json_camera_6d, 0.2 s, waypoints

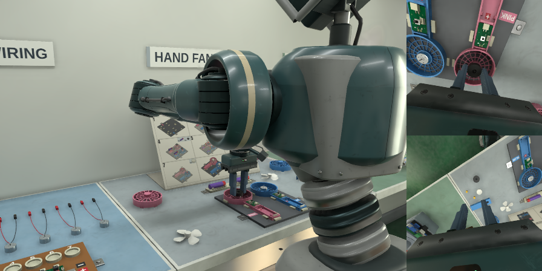R 467 -36 1076, -1 98 21, -95 5 -30, 32. L 112 175 1005, -2 98 22, -84 11 -53, 31. Base. Camera 417, 1 -98 -21
{"right": {"position": [0.467, -0.036, 1.076], "rotation": [0.306, 0.203, -0.930, -0.952, 0.052, -0.302], "gripper": 0.032}, "left": {"position": [0.112, 0.175, 1.005], "rotation": [0.545, 0.193, -0.816, -0.838, 0.106, -0.535], "gripper": 0.031}, "base": [0.000, 0.000, 0.000]}

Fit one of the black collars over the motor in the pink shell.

{"right": {"position": [0.467, -0.036, 1.076], "rotation": [0.306, 0.203, -0.930, -0.952, 0.052, -0.302], "gripper": 0.032}, "left": {"position": [0.111, 0.180, 1.006], "rotation": [0.545, 0.192, -0.816, -0.838, 0.106, -0.535], "gripper": 0.027}, "base": [0.000, 0.000, 0.000]}
